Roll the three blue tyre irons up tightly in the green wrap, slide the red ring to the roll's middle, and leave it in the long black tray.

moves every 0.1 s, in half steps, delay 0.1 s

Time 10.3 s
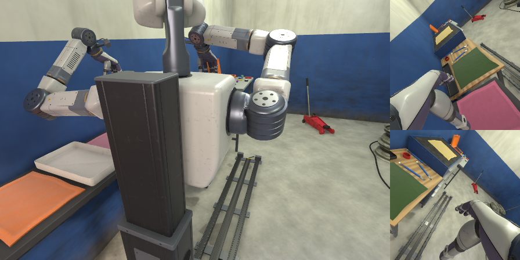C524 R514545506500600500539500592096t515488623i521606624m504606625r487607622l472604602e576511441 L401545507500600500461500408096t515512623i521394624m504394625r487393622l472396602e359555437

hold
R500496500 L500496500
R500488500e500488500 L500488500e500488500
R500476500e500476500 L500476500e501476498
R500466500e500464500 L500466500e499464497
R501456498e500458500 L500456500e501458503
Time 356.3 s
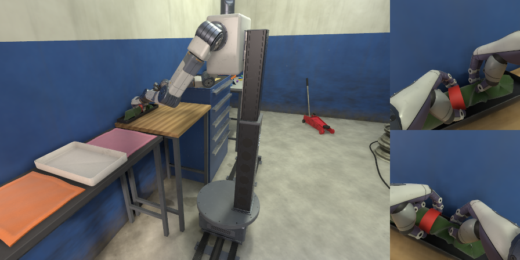C524 R405615622466590473410477537000t517539624i524553625m507553626r490543556l478542551e526570630 L399617608485587546587534464051t514489625i523423626m505422626r490457556l478458551e469568507

R504524502t499510497i499495498m499494497 L500506500
Rt499506498i499496499m499495498r500499502l501499502 Lt503463491i499518496m500520494
Rr500499503l501499503 L502498501
Rr500499504l501499503
Rl500499502
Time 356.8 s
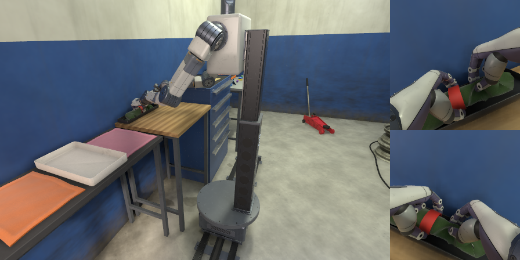C524 R405615622465590473410476537000t517539624i524553626m506553626r490542559l479541554e525570630 L399618608485587546587534464051t514489625i524422625m506422626r490457556l478458551e470568507

R504516502 Lt503463492m500519494
R504508502t499501499i500501499m500500499r500500502l500500502 Lt502472495i499512498m500513496r500501502l500501501
R504498502t498491500i500511500m501510500l501499504 L500498500t501489499i500501500m501502499r500502506l501501503
R503496504t498484500i500516500m500514500r500500503 Lt501501500i500494500m501494499l501503506
Rt498483501i500515500m500516500l500499503 Lt501503500i500493500m500493499r500501507l501502507
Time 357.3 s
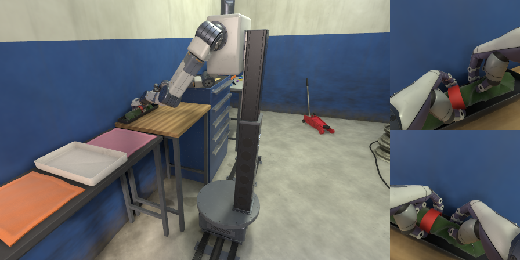C524 R405615623467590473410478537016t516531624i524563626m506562626r490542563l479539558e526570630 L398618608485587546587534464054t514489625i524420626m506419626r490459561l479460554e470569507

Rt499490500m500510500r500500502 Li500494500m500494499
Rt500497500l500500501 L501500498i500497500m500497500r500501503
R498498499m500501500r500499501 Lm500499500l500500501
Rr500499501 L500502500t500502499i500501500m500501500r500500501
L500496500
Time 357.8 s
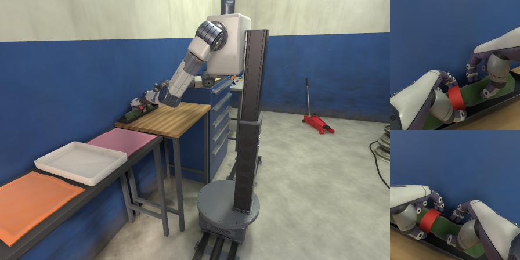C524 R405615623466590473410477537035t515522624i524571625m506572626r490541565l479539559e526570630 L398617608485587546587534464061t515490625i524415626m506414625r490460566l479461559e469568507

R500496500r500499501 L500490500
R502482501 L500486500t500502500
R505466503 L501482498
R505460503 L502472496t500499501
R505458503 L503460493
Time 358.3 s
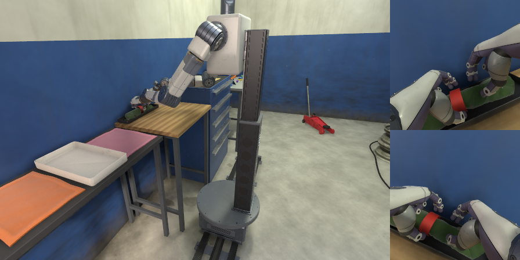C524 R406609623466590473410477537035t515522624i524571625m506572626r490540566l479539559e527570631 L399613608485587546587534464062t515493624i524415626m506415625r490460566l479461559e469568505

R505460503 L504452491e483490474
R510460502 L505450489t500499500e481490474
R521460499 L509452485
R534462494 L520456476
R552462489 L538458462
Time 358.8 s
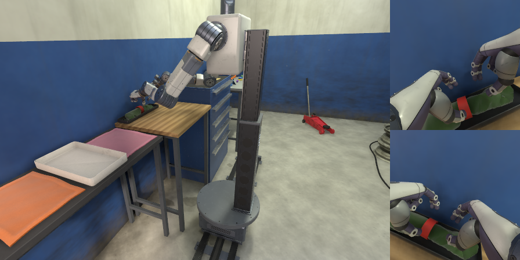C524 R410598623466590473410477537034t515522624i524571625m506572626r490540566l479539559e531570634 L401600604485587546587534464061t515491625i524415626m506415625r490460566l479461559e466567497

R568466483e556512517 L552462450
R576466478e563512516 L560462442
R576468478e562512514 L563462441
R574468479e559510510 L562464443
R573470481e557506509 L560464442
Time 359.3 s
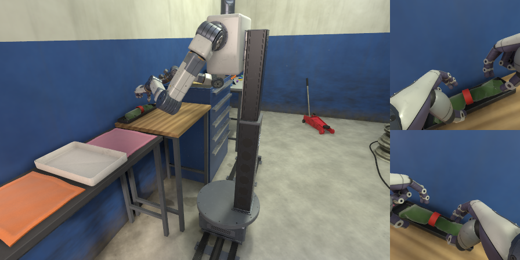C524 R429590618466590473410477537034t515522624i524571625m506572626r490540566l479539559e546574637 L416590590485587546587534464061t515491625i524415626m506415625r490460566l479461559e472570480

R574468479e557504509 L559464441
R571470480 L557466445
R545480488 L538478467
L514492489
hold
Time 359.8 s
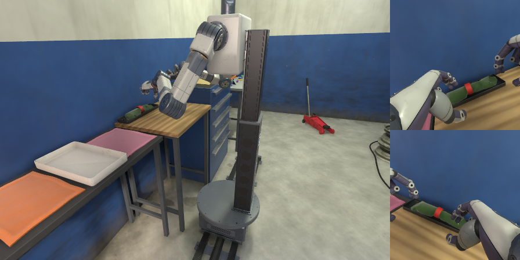C524 R443583615466590473410477537034t515522624i524571625m506572626r490540566l479539559e557574639 L428583579485587546587534464061t515491625i524415626m506415625r490460566l479461559e476569469

hold
hold
hold
R503498499
L501500498
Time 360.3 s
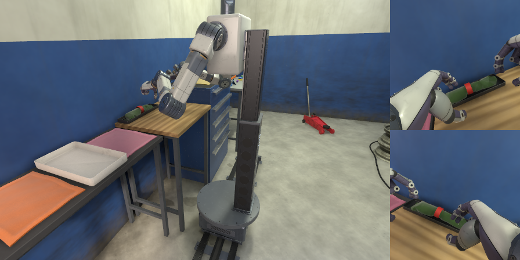C524 R442584615466590473410477537034t515522624i524571625m506572626r490540566l479539559e557574639 L428584579485587546587534464061t515491625i524415626m506415625r490460566l479461559e476569469

R500500500
hold
hold
hold
hold
